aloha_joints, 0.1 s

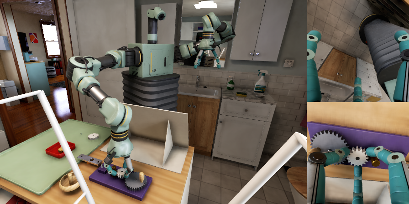R joints 86 65 -113 81 -109 74 -11, 476 -498 55, 2 -1 -100, -99 -12 -2, 39, tips 0 -27 146, 23 14 147, -25 15 146. L joints 119 36 -85 120 -99 119 -44, 359 134 405, 0 0 -100, 0 -100 0, 142, tips 0 82 147, 71 -41 147, -71 -41 147. Torso joints 475. Base. Camera 942 -725 526, -73 59 -34, 62 78 2
[2.078, 0.630, -1.483, 2.092, -1.730, 2.084, -0.765, 1.00, 0.000, 0.082, 0.147, 0.071, -0.041, 0.147, -0.071, -0.041, 0.147, 1.499, 1.131, -1.966, 1.418, -1.910, 1.288, -0.186, 0.28, 0.000, -0.027, 0.146, 0.023, 0.014, 0.147, -0.025, 0.015, 0.146, 0.475, 0.000, 0.000, 0.000]

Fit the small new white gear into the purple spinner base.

[2.078, 0.630, -1.483, 2.092, -1.731, 2.084, -0.766, 1.00, 0.000, 0.082, 0.147, 0.071, -0.041, 0.147, -0.071, -0.041, 0.147, 1.486, 1.125, -1.964, 1.409, -1.905, 1.275, -0.185, 0.17, 0.000, -0.023, 0.145, 0.017, 0.011, 0.145, -0.019, 0.012, 0.144, 0.475, 0.000, 0.000, 0.000]
